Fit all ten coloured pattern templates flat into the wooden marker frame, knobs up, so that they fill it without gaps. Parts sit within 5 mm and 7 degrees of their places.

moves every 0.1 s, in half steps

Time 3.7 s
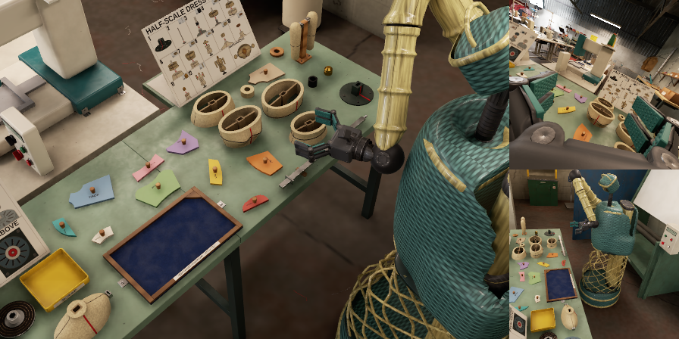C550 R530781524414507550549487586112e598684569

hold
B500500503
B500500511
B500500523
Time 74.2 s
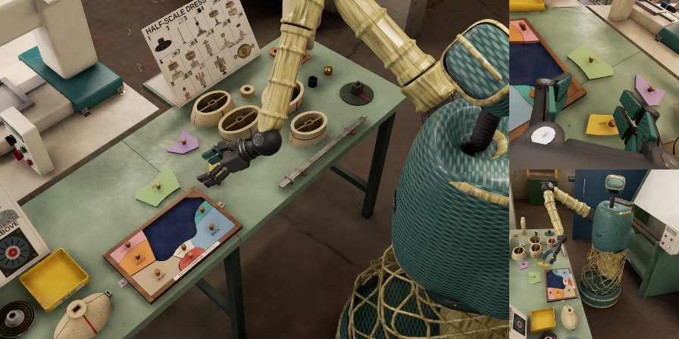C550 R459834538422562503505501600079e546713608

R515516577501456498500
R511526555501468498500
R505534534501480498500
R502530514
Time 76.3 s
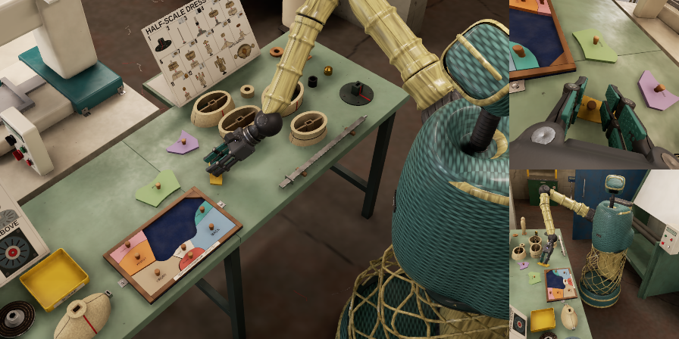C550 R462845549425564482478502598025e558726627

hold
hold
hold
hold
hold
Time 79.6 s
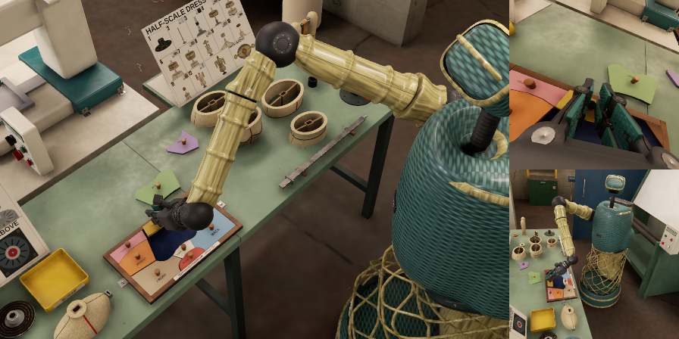C550 R422839498440564547562501578013e510727545

R500510500
R500510500
R500510500
R496508500
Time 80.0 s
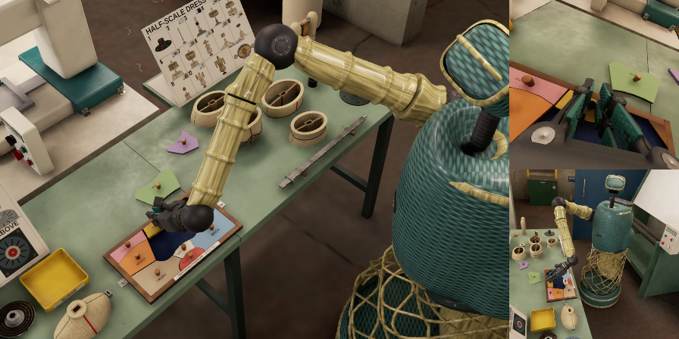C550 R422842498440564547562501578013e510728545

R494506499
R496508500
R498510499
R500508500
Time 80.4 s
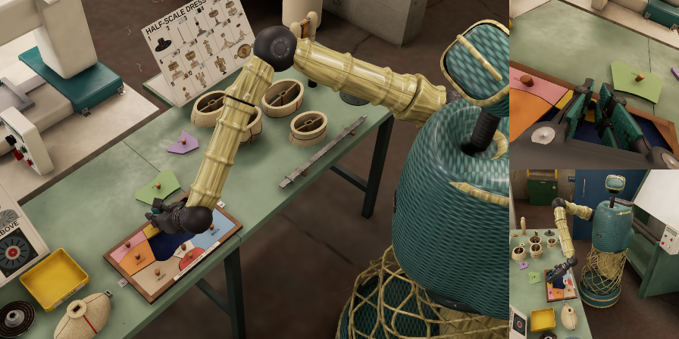C550 R421843498440564547562501578013e509729545

R500500500
hold
hold
hold
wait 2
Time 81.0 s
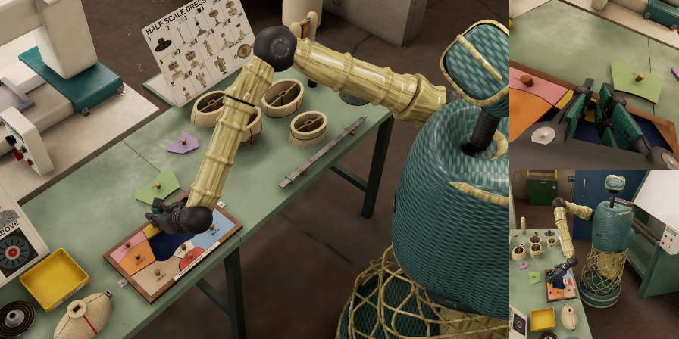C550 R421843498440564547562501578013e509729545

R500500500500500500540
R500498500500500500540
R500496500500500500540
R500494500500500500540
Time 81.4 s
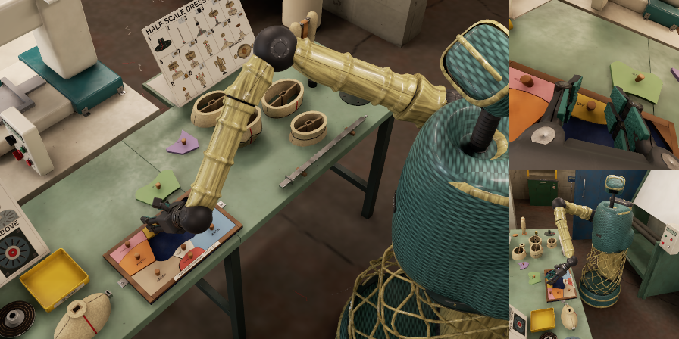C550 R421843498440564547562501578057e509729545

R500488500500500500540
R500480500500500500540
R500468500500500500520
R499458502
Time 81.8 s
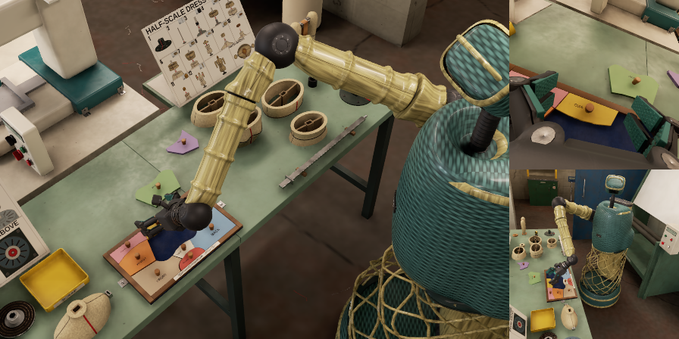C550 R421839498439564547562501579112e510727546

R502464514500506500500
R506478532500512500500
R508490564502520501500
R511496593502528501500
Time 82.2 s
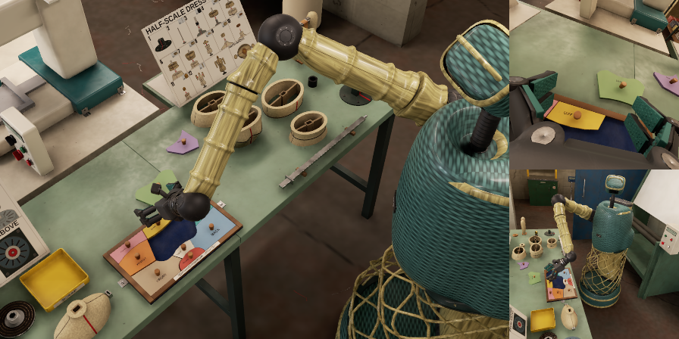C550 R422833506444564552568501573112e512723550

R516498611500536500500
R518500619500540500500
R518500624500540500500
R518500624501540498500
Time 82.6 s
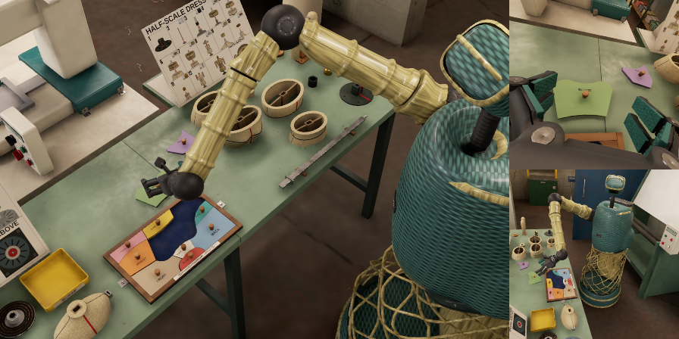C550 R426833531460564565586501551112e515723561

R517498625501540498500
R518502624503540499500
R518506624502540501500
R519514622502540501500
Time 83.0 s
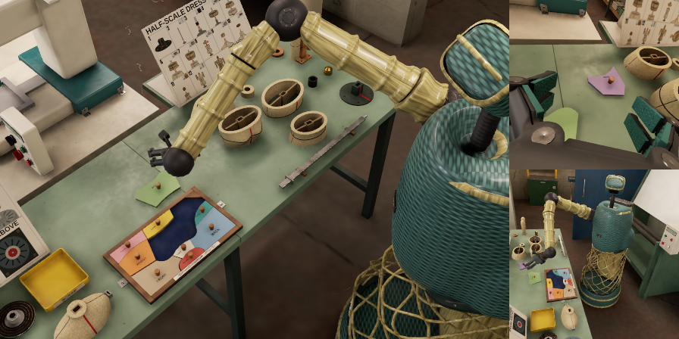C550 R430834558481564574597501524112e517726573

R518524615501538498500
R514534601501534498500
R510528572502524501500
R507518544502514501500
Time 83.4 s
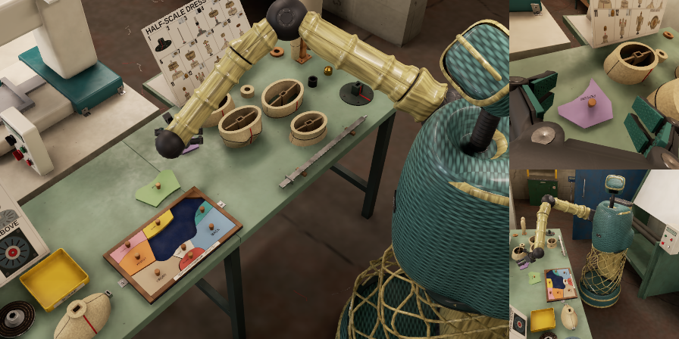C550 R433840580500564577600501499112e518732581

R504506518
R501500503500502500500
hold
hold
